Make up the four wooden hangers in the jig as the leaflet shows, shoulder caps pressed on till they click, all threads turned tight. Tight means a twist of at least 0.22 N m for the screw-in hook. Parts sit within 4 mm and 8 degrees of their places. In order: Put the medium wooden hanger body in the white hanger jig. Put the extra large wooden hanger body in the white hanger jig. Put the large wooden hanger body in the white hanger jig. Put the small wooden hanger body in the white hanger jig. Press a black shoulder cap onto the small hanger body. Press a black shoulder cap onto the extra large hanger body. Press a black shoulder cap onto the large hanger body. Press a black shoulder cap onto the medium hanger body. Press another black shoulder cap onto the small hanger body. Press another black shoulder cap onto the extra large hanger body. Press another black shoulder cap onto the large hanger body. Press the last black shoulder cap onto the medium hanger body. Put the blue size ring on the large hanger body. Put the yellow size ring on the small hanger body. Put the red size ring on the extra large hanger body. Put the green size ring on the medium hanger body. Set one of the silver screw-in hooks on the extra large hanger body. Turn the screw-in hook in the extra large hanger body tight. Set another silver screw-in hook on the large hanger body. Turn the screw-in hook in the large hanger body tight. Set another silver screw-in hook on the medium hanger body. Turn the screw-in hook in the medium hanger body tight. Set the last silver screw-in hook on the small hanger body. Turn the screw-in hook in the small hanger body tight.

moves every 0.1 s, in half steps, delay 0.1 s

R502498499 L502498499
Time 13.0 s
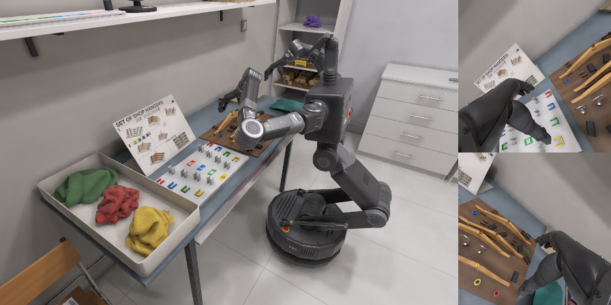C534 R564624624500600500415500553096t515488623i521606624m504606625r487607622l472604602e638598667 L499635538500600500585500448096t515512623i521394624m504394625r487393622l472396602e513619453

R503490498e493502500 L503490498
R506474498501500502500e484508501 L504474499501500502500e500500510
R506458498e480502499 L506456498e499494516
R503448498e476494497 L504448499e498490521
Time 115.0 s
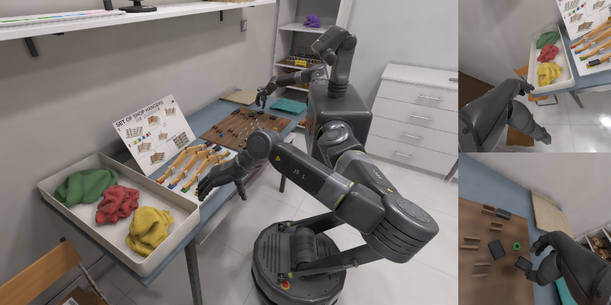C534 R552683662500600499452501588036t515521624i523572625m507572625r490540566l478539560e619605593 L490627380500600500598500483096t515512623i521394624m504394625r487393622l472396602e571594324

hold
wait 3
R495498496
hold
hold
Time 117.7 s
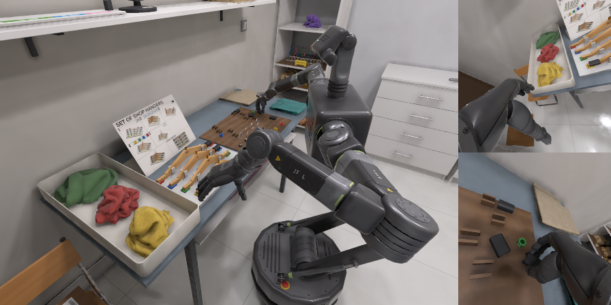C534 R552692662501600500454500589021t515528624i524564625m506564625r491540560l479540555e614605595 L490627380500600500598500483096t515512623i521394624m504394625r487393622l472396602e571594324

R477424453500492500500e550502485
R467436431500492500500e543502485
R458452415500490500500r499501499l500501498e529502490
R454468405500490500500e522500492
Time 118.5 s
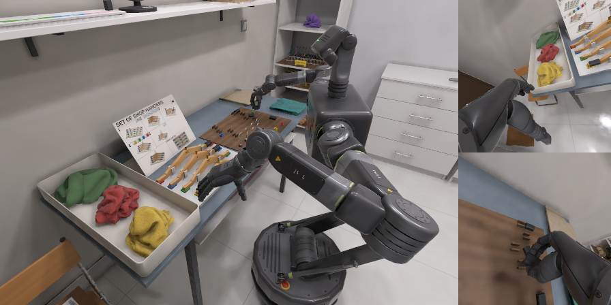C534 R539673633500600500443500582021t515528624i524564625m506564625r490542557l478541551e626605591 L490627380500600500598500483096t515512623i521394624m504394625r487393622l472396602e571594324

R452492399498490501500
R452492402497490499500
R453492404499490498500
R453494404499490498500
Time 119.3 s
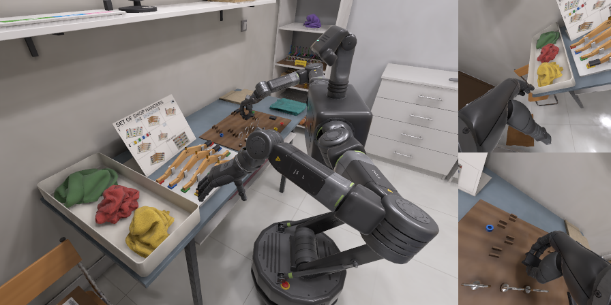C534 R520670592500600501433499574021t515528624i524564625m506564625r490542556l478541551e611604595 L490627380500600500598500483096t515512623i521394624m504394625r487393622l472396602e571594324

R452492402499490498500
R452492402498490501500e406496502
R453492404498490501500
R455492403500490500500
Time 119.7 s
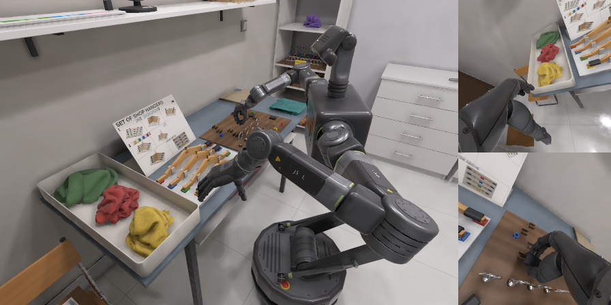C534 R510668572500600500428500570021t515528624i524564625m506564625r490542556l478541551e593605597 L489627380500600500598500483096t515512623i521394624m504394625r487393622l472396602e571594324

R455494403499492498500
R455494403499492498500e392494475
R455496403500490500500e390492464
R455502403500490500500
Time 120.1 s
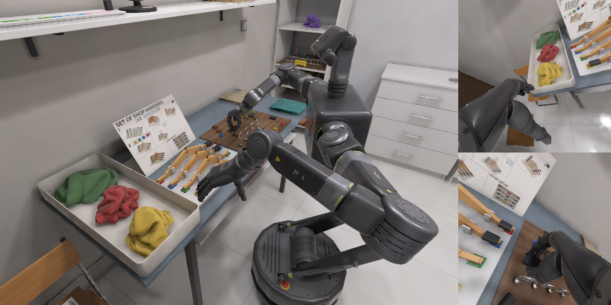C534 R501667551500600500424500565021t515528624i524564625m506564625r490542556l478541551e572604593 L489627380500600500598500483096t515512623i521394624m504394625r487393622l472396602e571594324

R457516406498490501500
R457532410498490501500
R466548426500492500500
R478558450500492500500e449528462
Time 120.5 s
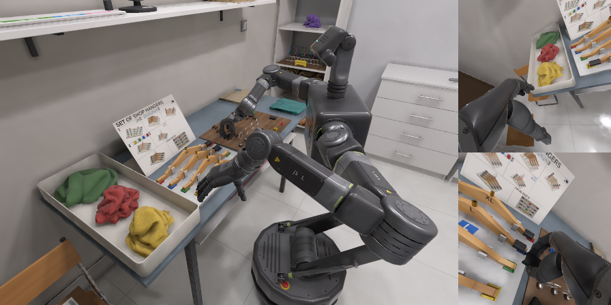C534 R491670531500600500419500559021t515528624i524564625m506564625r490542556l478541551e551606584 L489627380500600500598500483096t515512623i521394624m504394625r487393622l472396602e571594324

R489558476e475526478
R497548492498496501500e490522490
R502530499
R501512502
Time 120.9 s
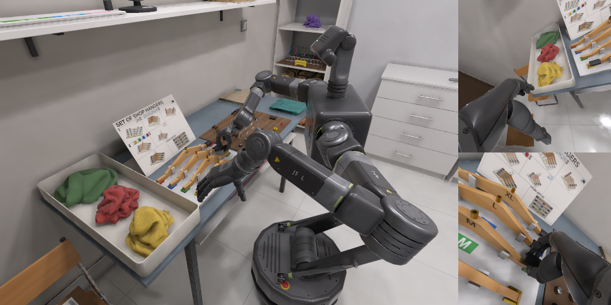C534 R488682524500600500417500556021t515528624i524564625m506564625r490542556l478541551e543611578 L489627380500600500598500483096t515512623i521394624m504394625r487393622l472396602e571594324

hold
hold
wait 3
R503498505
hold
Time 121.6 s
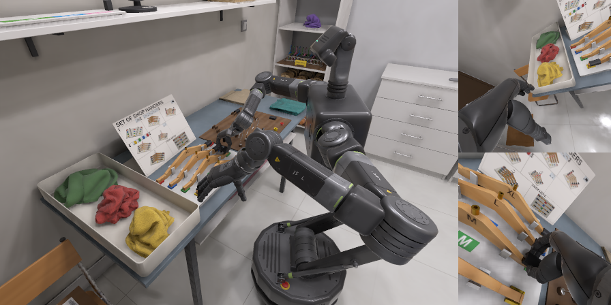C534 R488684524500600500417500556021t515528624i524564625m506564625r490542556l478541551e544612578 L489627380500600500598500483096t515512623i521394624m504394625r487393622l472396602e571594324

hold
hold
R501500502
R501504502500502500500
R501508502
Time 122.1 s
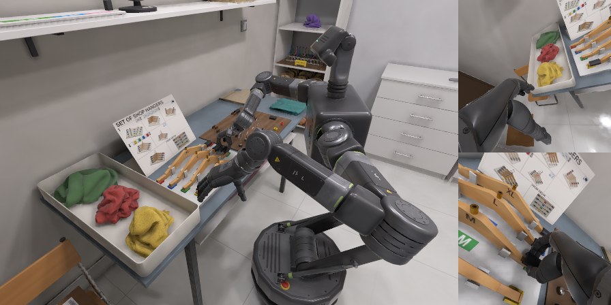C534 R488684524500600500417500556021t515528624i524564625m506564625r490542556l478541551e544612578 L489627380500600500598500483096t515512623i521394624m504394625r487393622l472396602e571594324

R498510501500502500500
R498510501
R501512502
R501510502
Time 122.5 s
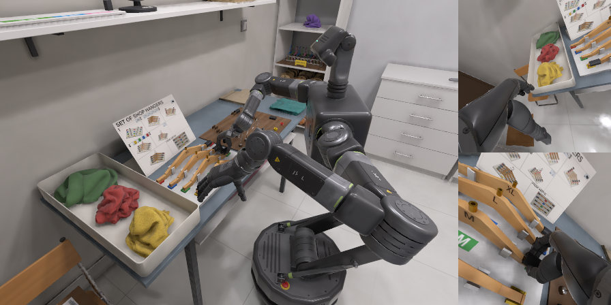C534 R488686524500600500418500557021t515528624i524564625m506564625r490542556l478541551e543613578 L489627380500600500598500483096t515512623i521394624m504394625r487393622l472396602e571594324

R501510502
R500510500
R500510500
R501508502
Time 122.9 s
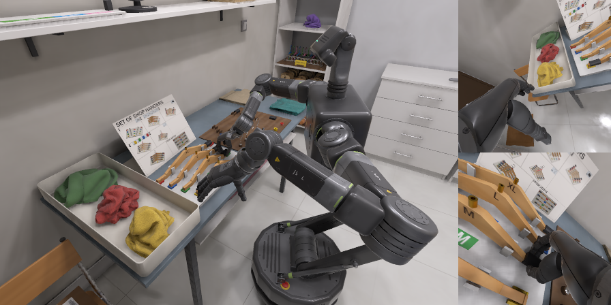C534 R488688524500600500418500557021t515528624i524564625m506564625r490542556l478541551e543615577 L489627380500600500598500483096t515512623i521394624m504394625r487393622l472396602e571594324

R501508502
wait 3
R501506502t503522493i498489497m500489496r500501500
R501510502t504528490i497486496m500486494
R501516502i498486495
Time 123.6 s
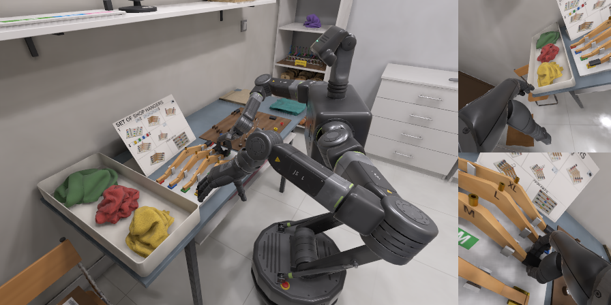C534 R488689524500600500418500557021t515528624i523564625m506564625r490543556l478541551e543616577 L489627380500600500598500483096t515512623i521394624m504394625r487393622l472396602e571594324

R501520502t504528489
R504524502m499487495
R504526502t503528490
R503530501i498487496
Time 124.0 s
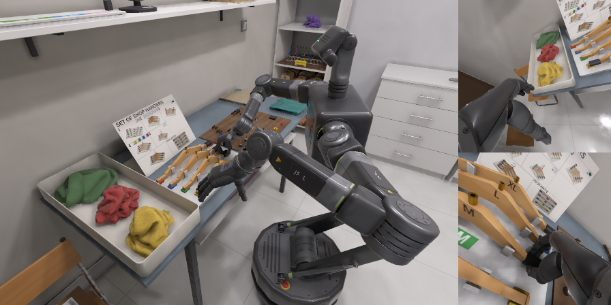C534 R488690524499600500418499557020t515528624i523563625m507563625r490543556l478541551e543616577 L490627380500600500598500483096t515512623i521394624m504394625r487393622l472396602e571594324

R503534501
R497502502500500500500
hold
hold
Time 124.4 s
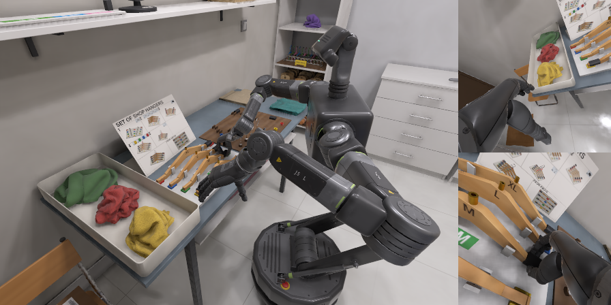C534 R488690524499600500418499557020t514528624i523563625m507563625r490543556l478541551e543616577 L490627380500600500598500483096t515512623i521394624m504394625r487393622l472396602e570594324

hold
hold
hold
Rt503528490i499489496m499488495
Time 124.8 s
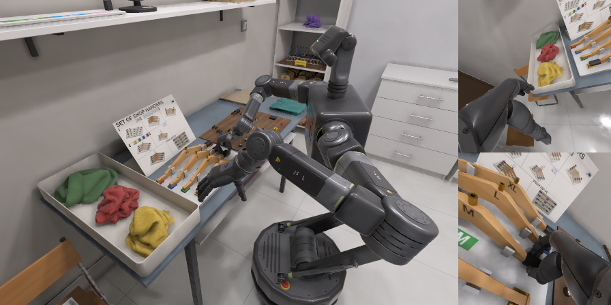C534 R488690524498600500418498557021t514527624i523563625m507563625r490543556l478541551e543617577 L489627380500600500598500483096t515512623i521394624m504394625r487393622l472396602e571594324

Rt501514497i500494499m500494498
R499502503t500499500i499500500m501500500
Ri500501500m500501500
R498500501t500499500i500502500m500502500
Rt500499500i500502500m500502500
Rt500498500i500503500m500503500
Rt501495499i500506500m500507500r500498504l500499503
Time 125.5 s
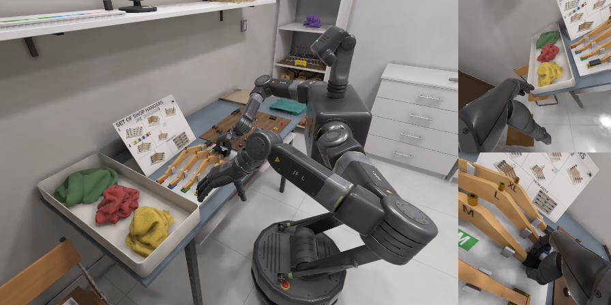C534 R487690524499600500418499557026t514524625i523565625m507565625r490543556l478541551e543617577 L489627380500600500598500483096t515512623i521394624m504394625r487393622l472396602e571594324

Rt501496500i501506500r500499504
Rt501498500r500497505l501498504
R501488502i500502500r500499506l501499504
R501468502t500501500i500501500l501499504
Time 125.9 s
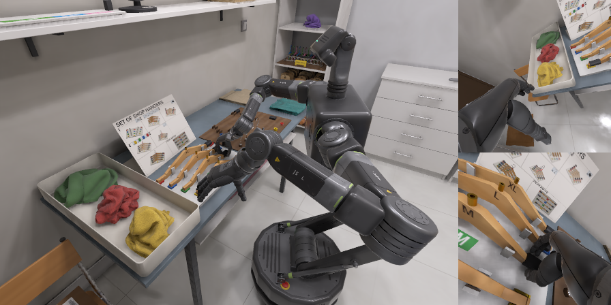C534 R487690524499600500418499557036t515520624i524571625m507572625r490540561l479540555e543616577 L489627380500600500598500483096t515512623i521394624m504394625r487393622l472396602e571594324

R503444508500504500500l500500504
R507424517499512498500r500500502l500500502e509460513
R515420539499518498500e523454523
R524432563500520500500e546464534
